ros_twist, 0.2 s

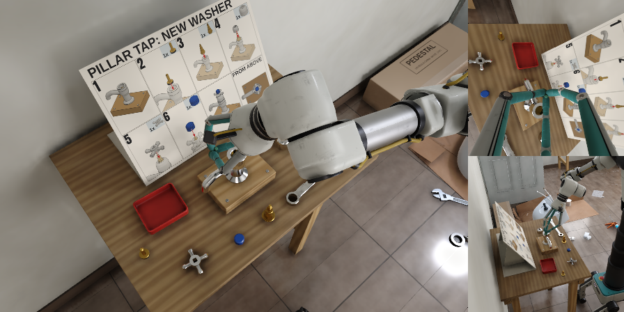R 530 -36 1008, 50 15 -85, 65 -71 26, 4, tips 0 -9 199, 6 3 199, -8 4 199. Base. Camera 177 175 1633, 43 -31 -85, -59 -81 0

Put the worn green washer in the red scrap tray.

twist: {linear: {x: 0.036, y: 0.197, z: -0.061}, angular: {x: 0.03, y: -0.06, z: 0.28}}
gripper: {position: 0.000}
thumb: {thumb_x: 0.000, thumb_y: 0.000, thumb_z: 0.000}
index: {index_x: 0.000, index_y: 0.000, index_z: 0.000}
middle: {middle_x: 0.000, middle_y: 0.000, middle_z: 0.000}
cmd_vel: {linear: {x: 0.000, y: 0.000}, angular: {z: 0.00}}
